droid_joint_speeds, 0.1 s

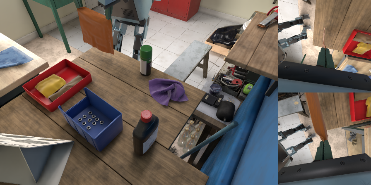R joints 130 31 -75 113 107 -96 10, 414 -77 289, 3 15 -99, 97 -26 -1, 2. L joints 148 40 -104 101 125 -82 132, 473 146 292, -6 -24 -97, 96 -27 0, 2. Torso joints 403. Base. Camera 1273 636 750, -61 -25 -75, -37 93 -1

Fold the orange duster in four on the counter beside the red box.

[0.00, 0.00, 0.00, 0.00, 0.00, 0.00, 0.00, 1.00, 0.00, 0.00, 0.00, 0.00, 0.00, 0.00, 0.00, 0.99, 0.000, 0.000, 0.000, 0.00]
